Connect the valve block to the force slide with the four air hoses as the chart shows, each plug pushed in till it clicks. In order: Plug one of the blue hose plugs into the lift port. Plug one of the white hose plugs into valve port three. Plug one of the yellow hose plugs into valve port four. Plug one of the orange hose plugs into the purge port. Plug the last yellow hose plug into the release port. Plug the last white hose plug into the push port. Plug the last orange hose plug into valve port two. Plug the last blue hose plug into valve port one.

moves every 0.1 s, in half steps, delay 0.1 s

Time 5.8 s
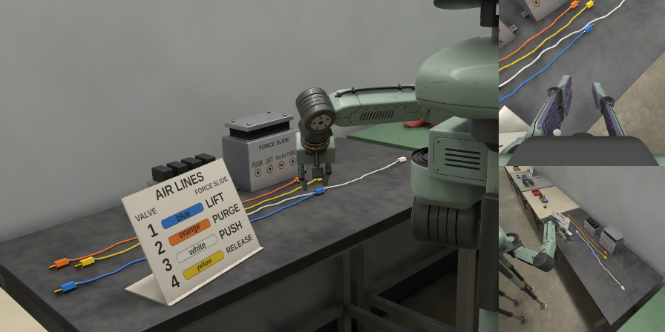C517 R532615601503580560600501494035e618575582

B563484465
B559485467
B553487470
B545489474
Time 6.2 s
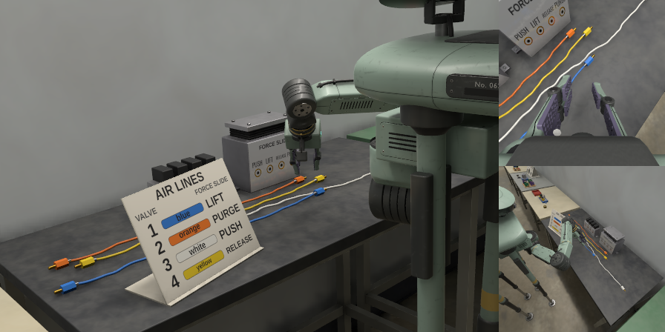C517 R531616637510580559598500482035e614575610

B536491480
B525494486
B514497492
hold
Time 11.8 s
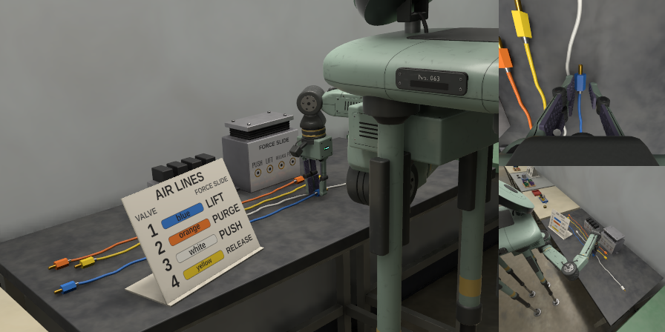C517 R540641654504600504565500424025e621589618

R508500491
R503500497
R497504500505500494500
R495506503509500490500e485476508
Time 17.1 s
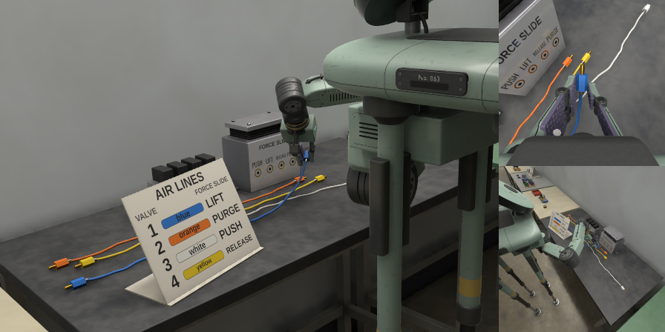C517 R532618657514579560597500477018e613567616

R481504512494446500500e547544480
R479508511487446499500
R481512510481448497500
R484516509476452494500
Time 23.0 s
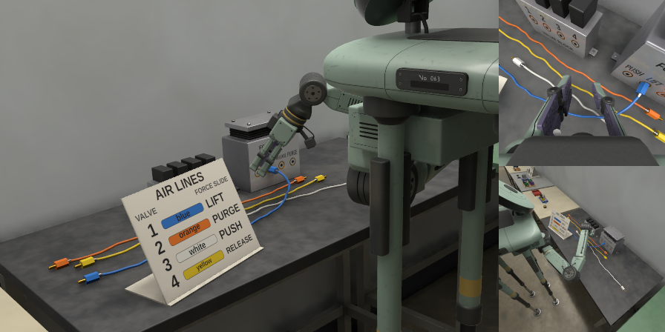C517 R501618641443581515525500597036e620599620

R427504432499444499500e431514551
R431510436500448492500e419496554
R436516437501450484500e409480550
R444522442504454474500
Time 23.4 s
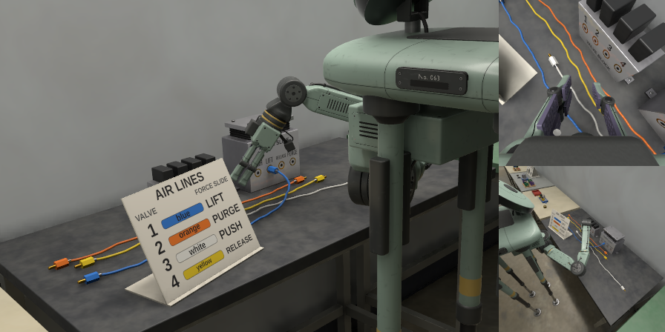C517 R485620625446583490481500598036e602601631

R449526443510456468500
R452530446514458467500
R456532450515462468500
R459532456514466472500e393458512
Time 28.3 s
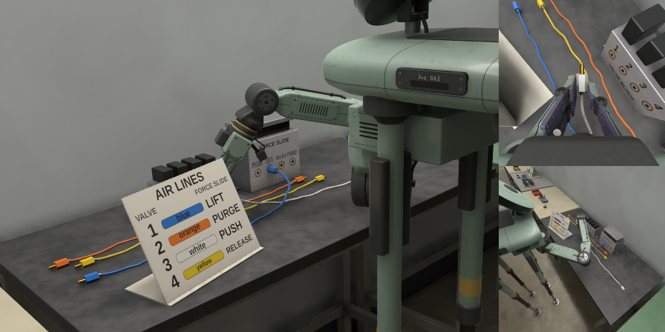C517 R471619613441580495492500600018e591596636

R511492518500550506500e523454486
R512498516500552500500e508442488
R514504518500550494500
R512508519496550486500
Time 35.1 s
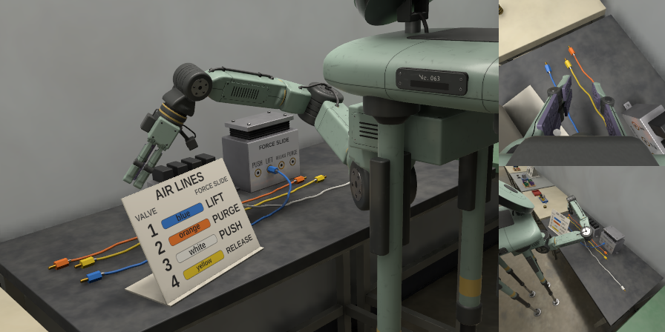C517 R429603583443581487477500597035e538580634

R438568461512462468500e388504448
R441570464515464468500
R446566468518468471500
R455556473517472478500
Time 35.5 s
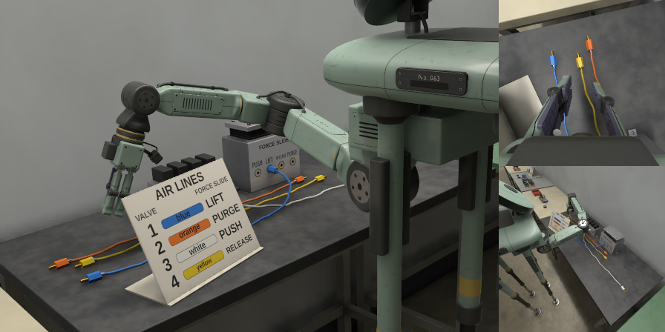C517 R414619573472594482448501585035e508582620

R466542481515478484500
R481524491508486491500
R491512495504494496500
R497502500503498500500
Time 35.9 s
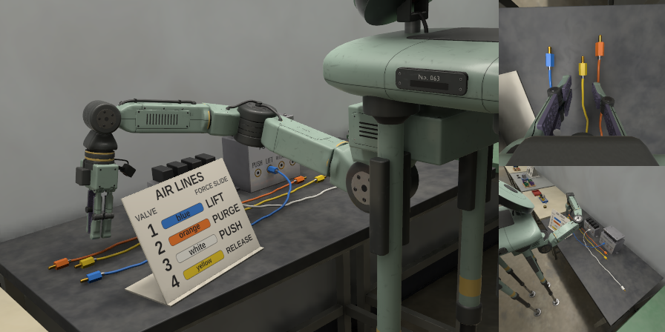C517 R408627569485598487436501577035e499584612

hold
hold
R500500500
hold
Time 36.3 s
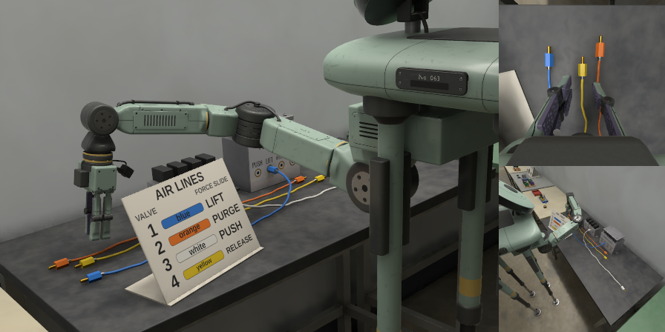C517 R408627569485598488435500576035e498584611

hold
R499506499
R496512499
R493526496
R490538493e494514497
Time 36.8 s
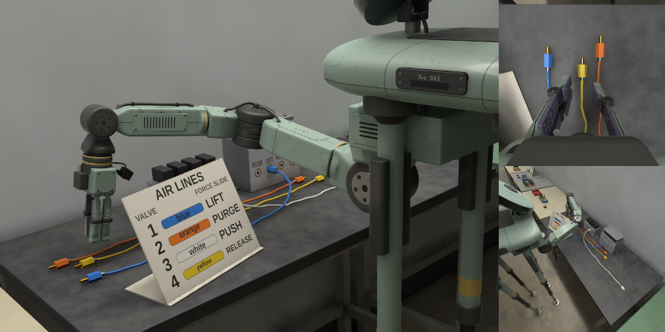C517 R407630569485598488436500576035e498585611

R488546492e493516496
R490544493e494518497
R491538495
R494532495
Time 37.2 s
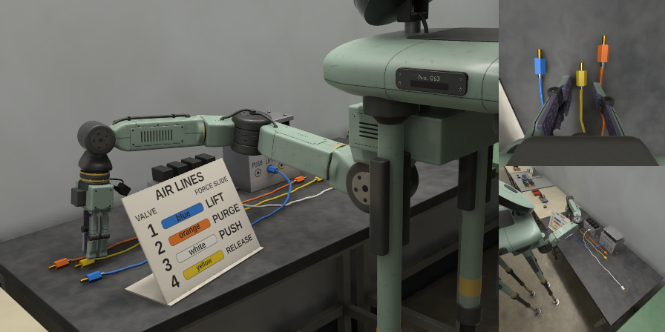C517 R405639568485598488436500576035e496589610

R496522496
R499510499
R500504500
R500504500500500500464
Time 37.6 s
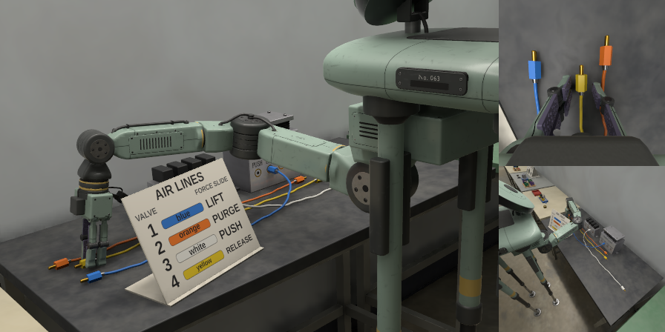C517 R404642567485598488436500576035e496591610

hold
hold
hold
hold
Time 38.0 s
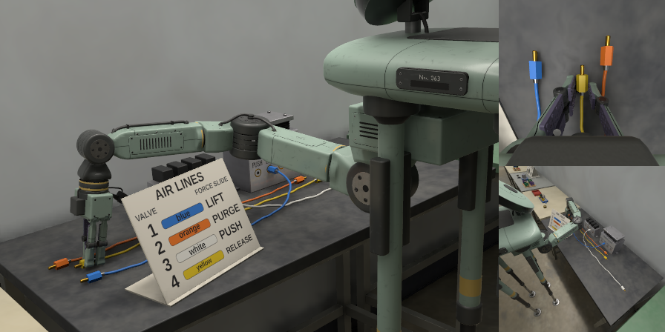C517 R404642567485598488436500576019e496591610

hold
hold
hold
hold
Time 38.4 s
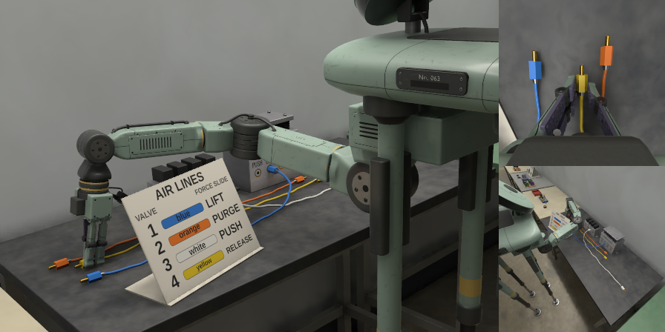C517 R404642567485598488436500576018e496591610

hold
R500498503499500501500
R502492504497500503500
R506474505495500506500
R512454505492502509500
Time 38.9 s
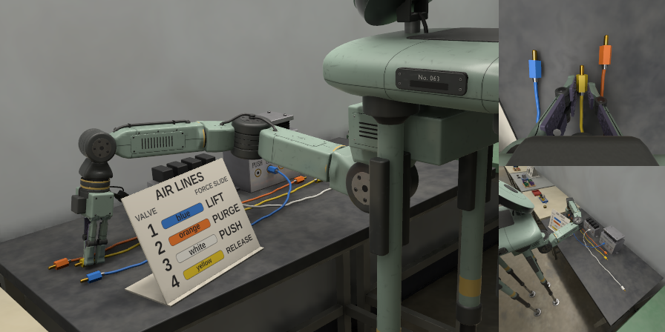C517 R405640568483597486436500577018e497591612

R519428506488506513500e542476534
R524408506484508518500e552474541
R532390507482512524500e565472547
R534386507480514525500e569476546
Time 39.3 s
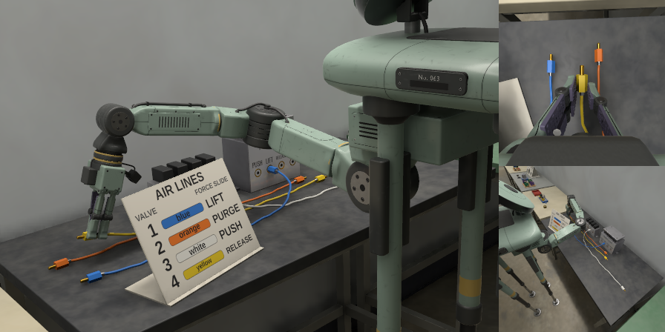C517 R410621569469592477441500580018e508585621

R536380508482516527500e570476541
R540382509482516527500e567478536
R543396515484520524500e570480533
R550410526487524521500e575478530
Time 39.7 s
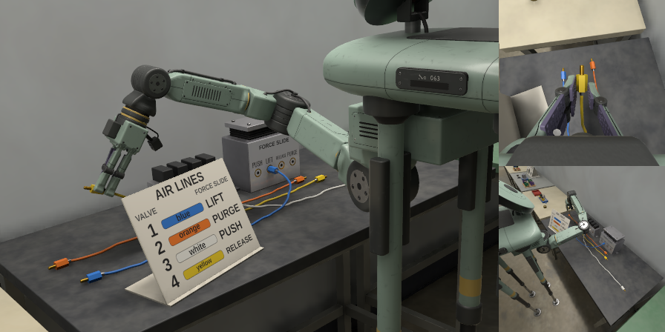C517 R418596571448581472452500588018e524580629

R563438543492534515500e589476529
R577462558496542507500e601472525
R585484570499548501500e604470518
R589496577500554497500e607468510
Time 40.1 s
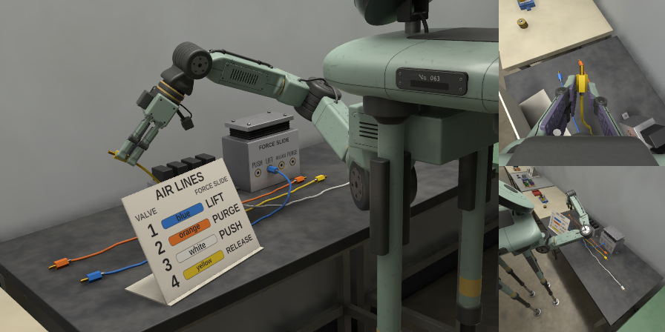C517 R434587583436576487480500598018e545575634

R594502584501556496500e608468502
R597502584500556494500e604470494
R595502582500556494500
R597504584500558494500e576500496
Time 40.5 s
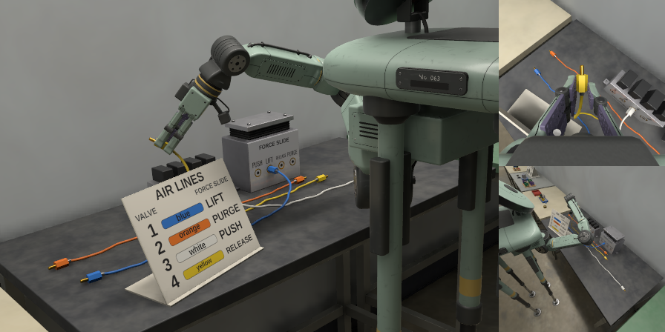C517 R454587600437577513521501598018e568569634

R592506583498556493500e562508496
R587514580497552492500e562500491
R578536572494548486500e555494487
R564558563491540484500e541500491
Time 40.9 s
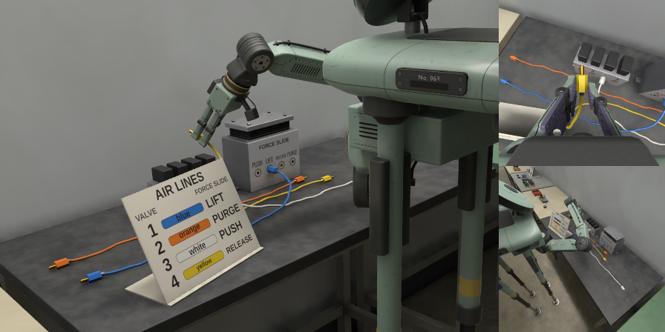C517 R473590617450580533556501583018e581570632

R545586551485530478500e520514502
R535604545480526474500e508524509
R528610538477520474500e495532512
R522606536477518477500e492538515
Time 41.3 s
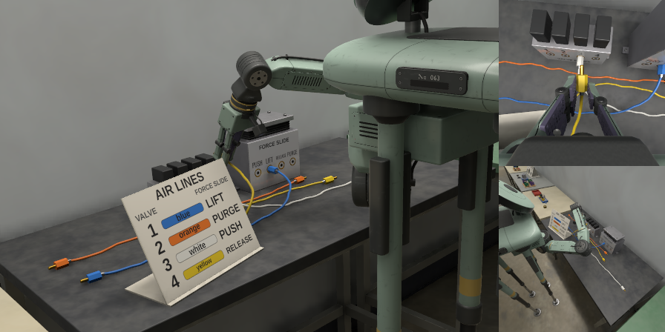C517 R481611627471591529572500570018e584575634

R513594533478514480500e487536515
R503574530481510483500e480530514
R494550524487506488500e478520510
R491530519491502492500
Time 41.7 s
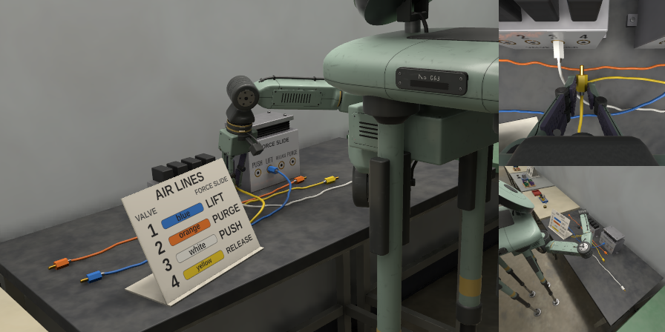C517 R483628633485597517577501564018e580582636

R492516512494500495500
R496506504
R499502501
hold
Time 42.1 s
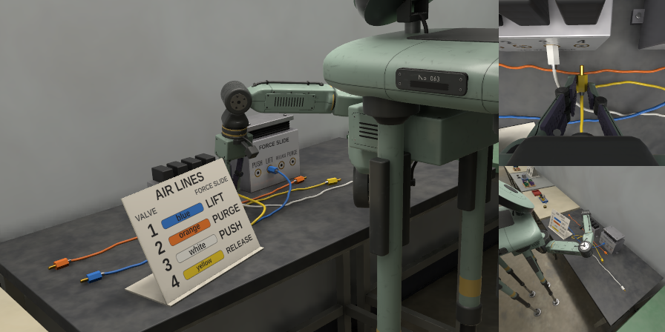C517 R482630635488598514577501564018e578583637

R500500500
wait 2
R497500503
R493500507
R488500513
R483500519
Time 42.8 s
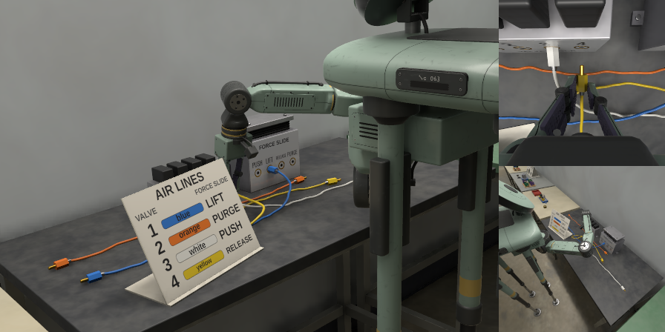C517 R481630636488598514577501564018e577583637

R481500521
R483502519503500500500
R485500516
R487500515
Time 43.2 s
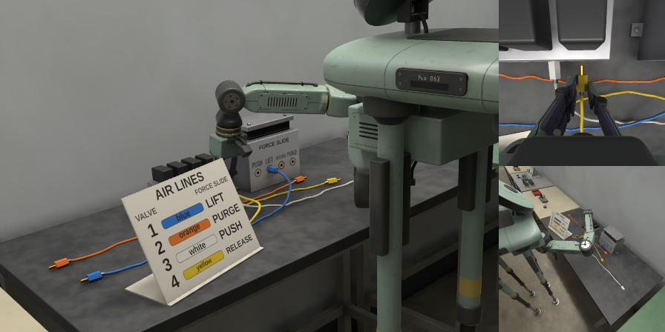C517 R477630640488598515577500564018e573583638

R487500515
R485500516
R483500519e489496501
R484500518e492496500
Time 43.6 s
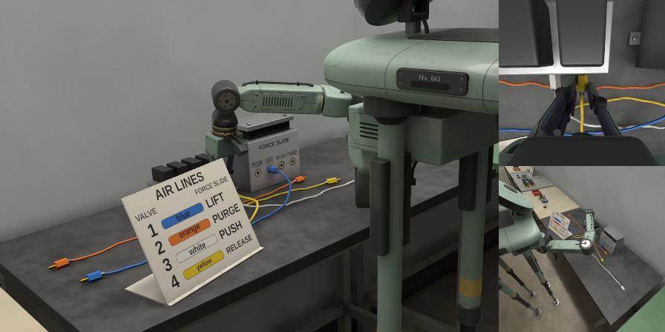C517 R475630643489598514577499564018e570583638

R483502519e492498500
R487502515
hold
hold
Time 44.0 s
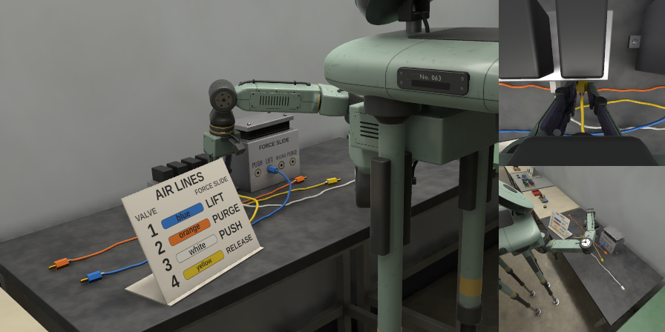C517 R474630644490599513577499564018e569583638

R493500507
R500500500
hold
R499500499
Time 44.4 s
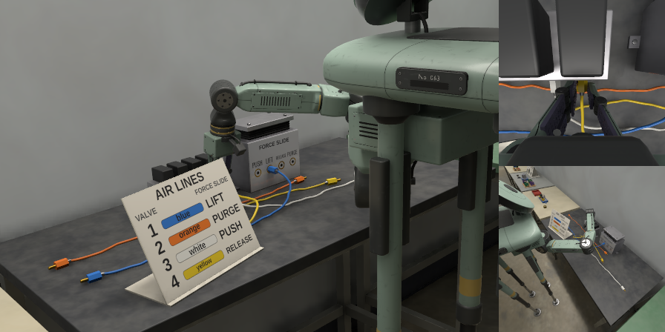C517 R474630644488598515577500564018e571583638

hold
hold
R500500500500500500518
hold
hold
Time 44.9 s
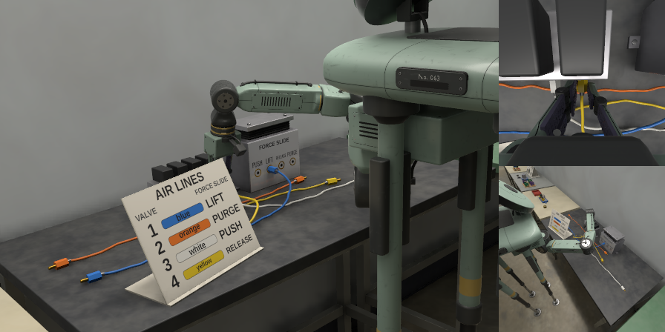C517 R474630644488598515577500564021e571583638

hold
hold
hold
R500498500
R501494499501500501500
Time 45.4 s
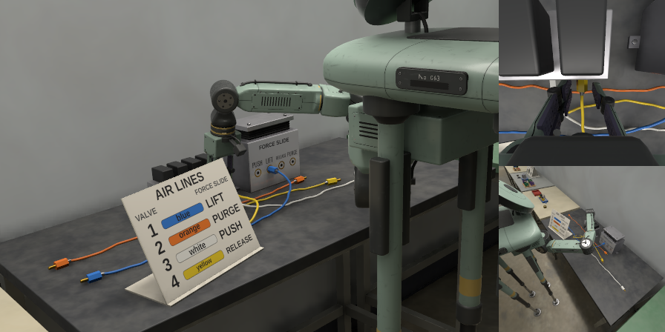C517 R474630643488598515577500564036e571583638

R505486494504502504500
R512476492509504508500
R526470491512510511500
R541468493518518513500
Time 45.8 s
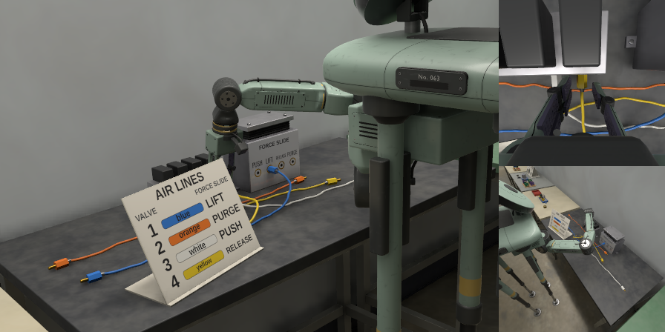C517 R476626642485597520579500562036e576581637

R555472495522526514500
R566478498526534516500e571468472
R574484502528540514500e566464468
R578486506528544511500
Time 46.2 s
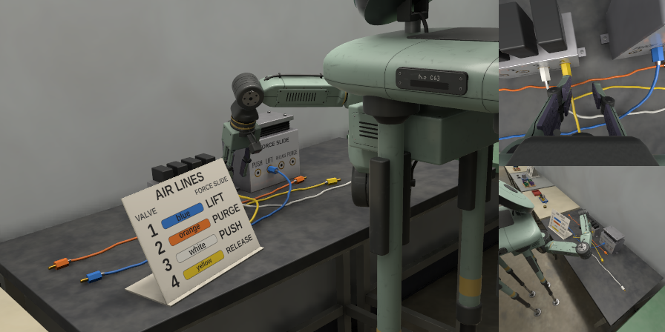C517 R489621641481590540590500544036e591575632

R577488510523546507500
R572490519520546505500
R570494530516550501500e514468481
R567498539507552498500e503470484
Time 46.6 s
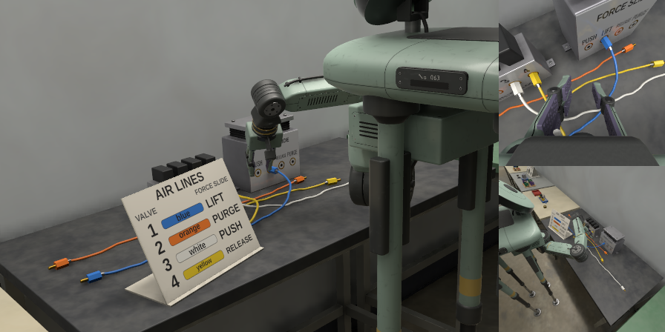C517 R505618644493580559599501511036e598569626

R561500543501552499500
R557502548497552500500
R550508552492550503500
R538516553485546511500e504516504
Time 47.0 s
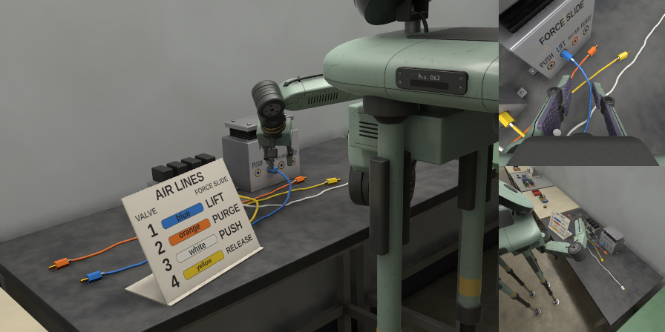C517 R516618653513580559597501477036e598567625

R530522556480542517500e510528507
R525526560476540521500e513538509
R517530559477536525500e516544509
R516530557479534527500
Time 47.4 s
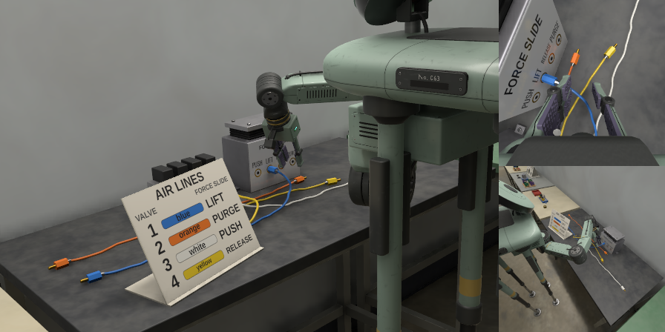C517 R524623667520590538582506444036e601575627

R513528555482530527500
R510528549487526523500
R505526539492518517500
R500520527496510510500
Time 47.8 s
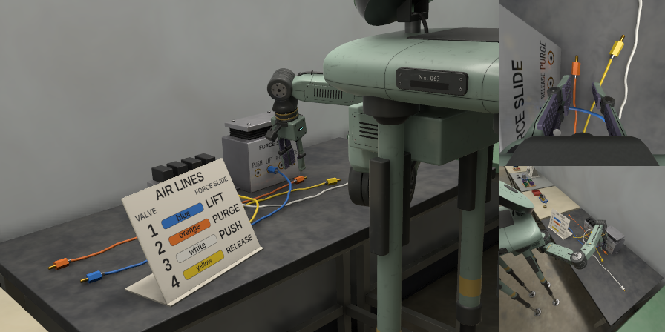C517 R526630678509597523567511427036e603584629

R497514516
R498508509
R499502504
R499500501500500500500
